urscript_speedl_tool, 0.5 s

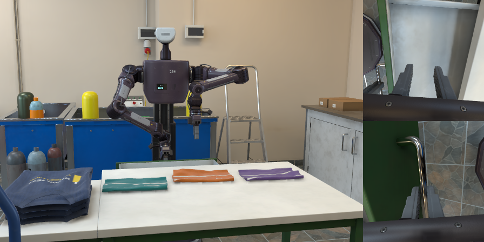R -89 647 2236, 9 85 -52, -16 52 84, 12. L 86 437 2154, 3 97 -26, 12 -26 -96, 33. Base. Camera 1349, 0 16 99, 100 0 0

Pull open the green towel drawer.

speedl(in_tool([0.000, 0.001, -0.001, -0.01, 0.00, 0.00]), a=5) # right
rq_move(188) # right
speedl(in_tool([0.000, -0.001, 0.000, 0.00, 0.00, 0.00]), a=5) # left
rq_move(177) # left
set_base([0.000, 0.000, 0.000])
